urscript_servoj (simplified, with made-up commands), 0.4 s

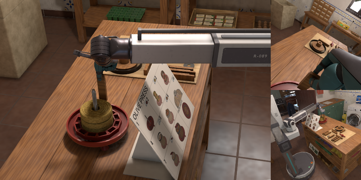R joints -16 94 253 -39 -94 106, 807 94 208, 19 -1 -98, 2 -100 1, 0, tips 15 38 122, 16 58 121, 7 33 70, -8 29 64, -17 30 57. Torso joints 712. Base. Camera 286 1400 1137, 23 -78 -58, -97 -25 -5
servoj([-0.2831, 1.6377, 0.253, -0.6790, -1.6336, 1.8486])
rq_move(255)
set_thumb([0.015, 0.038, 0.122])
set_index([0.016, 0.058, 0.121])
set_middle([0.007, 0.033, 0.070])
set_ring([-0.008, 0.029, 0.064])
set_little([-0.017, 0.030, 0.057])
set_torso([0.712])
set_base([0.000, 0.000, 0.0000])

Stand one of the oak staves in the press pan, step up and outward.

servoj([-0.2868, 1.6230, 0.254, -0.6746, -1.6208, 1.8607])
set_thumb([0.016, 0.047, 0.118])
set_index([0.017, 0.049, 0.118])
set_ring([-0.008, 0.029, 0.063])
set_little([-0.016, 0.030, 0.057])
set_base([0.000, 0.000, 0.0001])
